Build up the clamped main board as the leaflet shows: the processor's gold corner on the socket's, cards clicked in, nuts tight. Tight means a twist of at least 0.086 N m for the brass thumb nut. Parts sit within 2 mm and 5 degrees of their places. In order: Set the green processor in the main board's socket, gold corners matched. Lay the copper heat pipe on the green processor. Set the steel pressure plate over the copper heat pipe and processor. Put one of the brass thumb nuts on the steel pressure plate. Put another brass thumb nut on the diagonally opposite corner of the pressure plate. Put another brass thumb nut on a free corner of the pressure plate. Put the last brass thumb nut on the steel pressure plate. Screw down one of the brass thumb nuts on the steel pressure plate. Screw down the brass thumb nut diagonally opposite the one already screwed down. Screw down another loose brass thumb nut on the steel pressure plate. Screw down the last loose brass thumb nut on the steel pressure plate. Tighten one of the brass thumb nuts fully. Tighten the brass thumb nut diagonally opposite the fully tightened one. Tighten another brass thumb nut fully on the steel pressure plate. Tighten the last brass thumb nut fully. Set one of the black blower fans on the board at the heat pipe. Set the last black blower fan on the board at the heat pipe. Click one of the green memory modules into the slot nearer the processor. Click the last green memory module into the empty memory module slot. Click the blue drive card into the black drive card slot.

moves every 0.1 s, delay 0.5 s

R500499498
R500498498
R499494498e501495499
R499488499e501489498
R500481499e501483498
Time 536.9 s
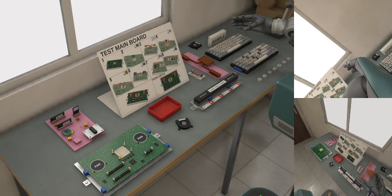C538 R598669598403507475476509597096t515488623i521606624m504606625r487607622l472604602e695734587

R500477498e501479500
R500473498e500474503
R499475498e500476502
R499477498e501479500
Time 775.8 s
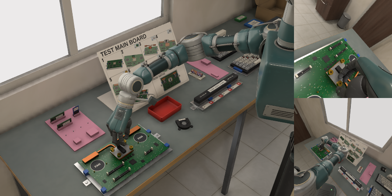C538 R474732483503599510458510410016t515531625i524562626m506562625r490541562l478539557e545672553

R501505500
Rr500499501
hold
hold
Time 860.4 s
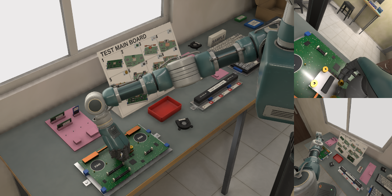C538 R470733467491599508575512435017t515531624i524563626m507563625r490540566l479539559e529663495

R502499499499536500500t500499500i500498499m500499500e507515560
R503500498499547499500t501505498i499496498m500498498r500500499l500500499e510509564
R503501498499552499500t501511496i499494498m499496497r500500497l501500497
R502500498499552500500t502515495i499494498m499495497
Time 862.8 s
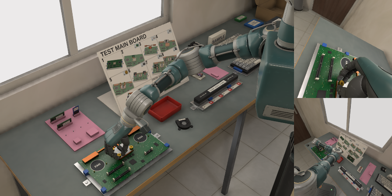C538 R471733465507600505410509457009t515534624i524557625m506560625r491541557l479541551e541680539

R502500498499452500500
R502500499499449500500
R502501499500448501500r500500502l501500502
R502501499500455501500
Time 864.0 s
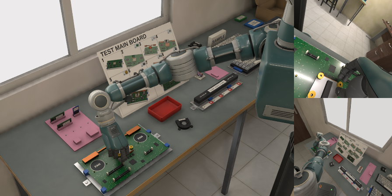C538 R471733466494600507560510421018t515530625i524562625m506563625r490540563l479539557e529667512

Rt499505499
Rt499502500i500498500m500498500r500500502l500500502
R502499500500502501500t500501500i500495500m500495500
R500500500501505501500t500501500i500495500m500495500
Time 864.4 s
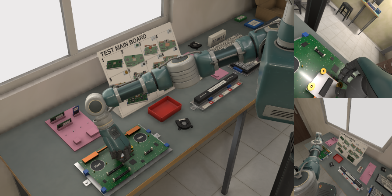C538 R471733465493599507575510434019t516528624i524562625m506563625r490540564l479539558e529663496

R500500502501511500500t500501500i500495500m500495500
R500499501501516500500t500506499i500498499m500499499
R501499502500522501500t501511497i499497498m500497498r500501498l500500498
R501499502500533501500t501514496i499495498m499496498r500500497l501500497e507514555
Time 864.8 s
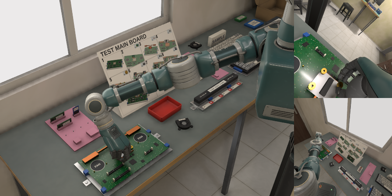C538 R471733465492599507575510434018t515529624i524561626m506562625r490540565l479539559e529662494

R501499502500543501500t501511498
R501499500499549501500t502510498i499493498r500500497l501501497e514510556
R501499499499551501500t503511497i498492497m500495498r500500497
R500500500499550500500t504511496l500500498
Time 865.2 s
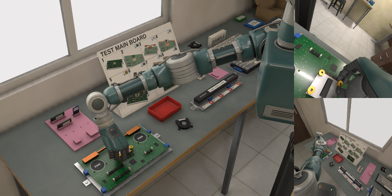C538 R470733465493599509562512422010t515531624i524557625m506557625r490540566l479539559e529665504

R500500499499547500500r500500497l500500498
R500500499500546501500m500495497l500500498e514514517
R500500500500545501500e514522508
R500500501500546501500t505511497r499501498l500501498
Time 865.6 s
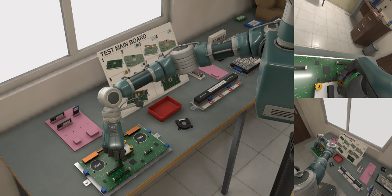C538 R470734466498599511505511401006t513535624i524556625m506556624r491540562l479540556e533671528

R499500501500548500500
R499499500501549500500
R499499500501534501500t505510497r500501499l500501499
Rt506509497m500497499
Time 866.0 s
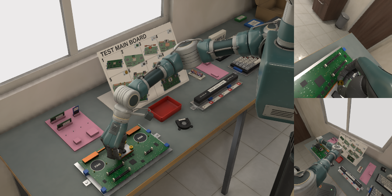C538 R470734466504600509442509419006t513535623i524556625m506556624r491540559l479540553e538673540

Rt506508498i498493498m500498500r500501499
Rr500502499
Rt503508498i499495498r500501500
R500500499500498500500t501503499i500498499m500499499
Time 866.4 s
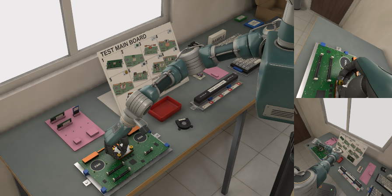C538 R470734466507600504404508472006t513535624i524557625m506555623r490541557l479541552e542680539

R501499499500494500500t499500500i500501500m500501500r500499500
R501495499500484500500t500499500i500502500m500502500r500499500
R501490499501473500500t500499500i500502500m500502500
R499489501501465500500t500498500i500502500m500503500
R496491505500461499500t500499500i500502500m500503500r500500501l500500501
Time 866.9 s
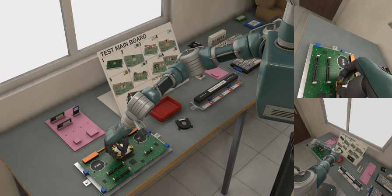C538 R470734466506600504403507476007t515533624i524556625m506554624r490543556l478542551e542681538

R492495509500459499500i500503500m500504501r500499502l500499501
R490497511500459500500m500504501r500499506l501498505
R489499511500459500500i500502500r500499505l500499504
R490500512500458500500m500502501l500499503
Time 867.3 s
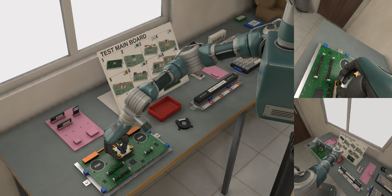C538 R470731466505600507414508450010t514532624i524559625m506556624r490542556l478542551e541679540

R494502507500458500500r500500502l500500502
R499506501500459500500r500500502e484489459
R502508498500464500500l500500502e484485458
R502507499501470500500r500500502e487485457
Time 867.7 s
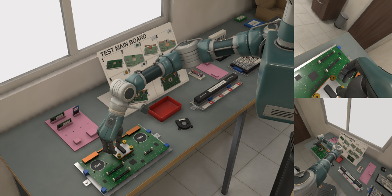C538 R466730471502599510455510411015t514531624i524562625m506561625r490540560l479540554e538673541

R501507500501474501500r500500502l500500502e489487450
R502504500500481500500
Rl501500501
hold
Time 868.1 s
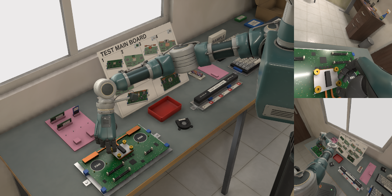C538 R463731473498599511511511401016t514531624i524562625m506562625r490540563l478540557e533670528

R502500501
hold
hold
R502500500500503501500m500499500
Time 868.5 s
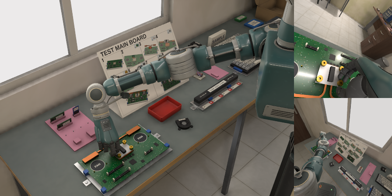C538 R463733473495599510542511410016t514531624i524562625m506562625r490540565l478540559e529665510

R502500500500507501500t501505500i500496500m500495500
R503500500500515500500m500495500
R502500499500524500500i500495500m500495500
R502500499500536501500t500501499i499500500m500499499e512510550
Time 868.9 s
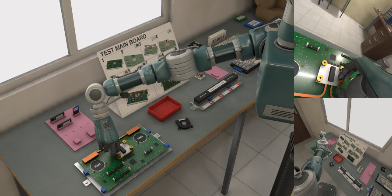C538 R463733474495599510542511410016t514531624i524562625m506562625r490540566l479540559e528664508

R502500499500545501500t501509497i499498499m500496498r500500499l500500499
R502500499499548500500t502516494i498495497m500494496r500500497l500500497
R501500499499546500500t503519493i499492497m499491495
R501500498499544500500r500500497e510502522
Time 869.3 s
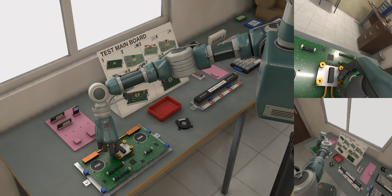C538 R463734474496599511528511405010t515534625i524559625m506558626r490540566l479540559e530667516

R500499499499543501500t503517494r500500497l501501498e510512512
R499499499500544501500l501501498
R499499500500546500500r500500497l500501498e506513498
R499499500500547500500l500500498
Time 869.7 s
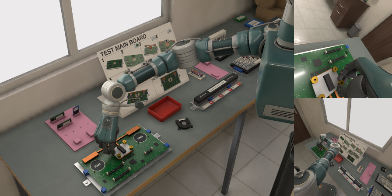C538 R463734474501599511466510406007t514536623i523558624m506558625r490540564l479540557e535670536

R499499500500550500500m500492497r499501497l500500498
R499499500500553501500
R499500501500556501500i498492497l500501498
R499500501500557500500e491508459
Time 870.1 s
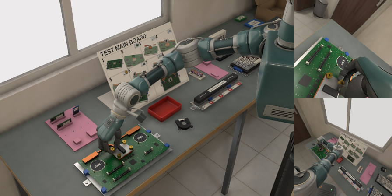C538 R464734474505600507418508443005t515537623i524557624m505557624r491540561l479541555e539673543

R500500500501557499500t505517494m500494497r500501499e484493456
R501500500501557499500e480480456
R501500500501557500500e481475454
R502500501501557500500t508517494m500495498r500501499e484475449
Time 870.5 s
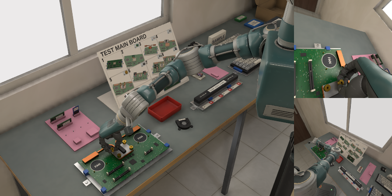C538 R464734473507600500401507511005t513537623i524557625m505555624r490541558l479541552e540679537

R502499501501549499500
R502499501500529499500
hold
Rt506516494m500493497r500501500
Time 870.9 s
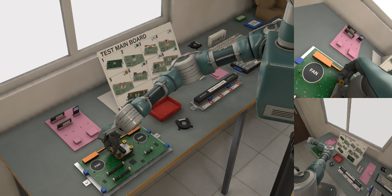C538 R464734473503600494440506580004t511537623i524556624m505555624r490542557l478542551e535678521

hold
R502500501500499500500t504510497i498496499m500496498
R501499501500496500500t501502500i500499500m500499500r500499500
R501498501500487499500t501499500i500501500m500501500
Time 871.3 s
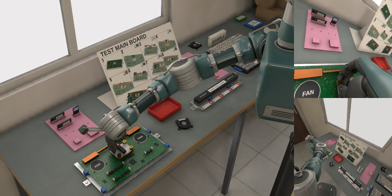C538 R463733473498600494491506599003t511537623i525557624m505555624r490542556l478542551e531671504

R500496501500470499500t501499500i500501500m500502500e499497530
R500495500500453500500t501499500i500502500m500503500e499494546
R500496500500444500500t501498500i500502500m500503500e502492552
R501499499500441500500e505491551
R501500498500439500500t500499499
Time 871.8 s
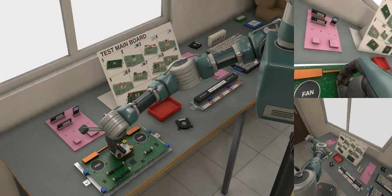C538 R463733473498600494488506599004t510537623i524557625m505555624r490543556l478542551e531671505

R501499498500439500500t501499500i500501500m500502500r500499502l500499501
R501499498500440499500t503499500i499502500m500503500r500499504l500499503e508488535
R501499497500444500500t503498501m501503501l500499503e505483526
R500499497499451500500t502498501r500499506l501498503
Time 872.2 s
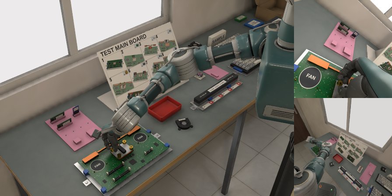C538 R463732474504600496436506576010t510534624i525559625m505558624r490542556l478542551e531669521

R500499498499458500500l501498503e501490509
R500500499499461500500r500500502
R500499499500461500500r500500501l500500502
R501500499500462500500
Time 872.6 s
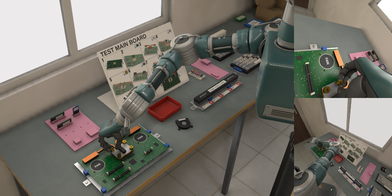C538 R463733474507600503400507501013t512533623i525561625m505561624r490541558l478541552e534665539

R501500498499462500500t500497501
R501501498500460500500l500500501
R502501499500456500500r500500501
R502501498500456500500t500500499l500500501
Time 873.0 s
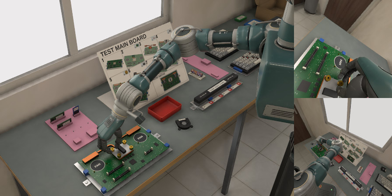C538 R463733474505600508420509441015t515532624i524562625m506563625r490540564l479539556e535660544

R502501498500461500500t500501500r500500501l500500501
R501501498500466500500r500500501
R501502500500469500500i500501501l501500501
R502501500501474500500
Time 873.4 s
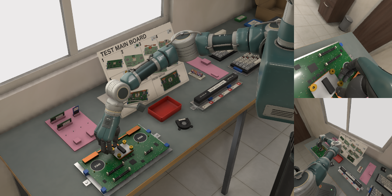C538 R463733474502599511463510408017t515531625i524562625m506563625r490540564l479539557e534664539

R502500499501485501500
Ri500501500
hold
Rt500501499i500502500
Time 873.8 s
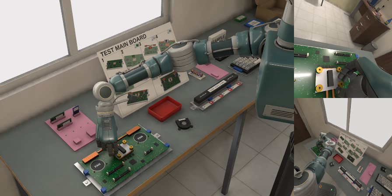C538 R464733473497599510519511402017t515531625i524562625m506563625r490540565l478539559e530666524

R502500501500501500500t500502499i500496500m500495500
R501500501500504500500
R501500501501509500500t500501500m500495500
R501500500501517500500t500501500i500501500m500499500e503503528
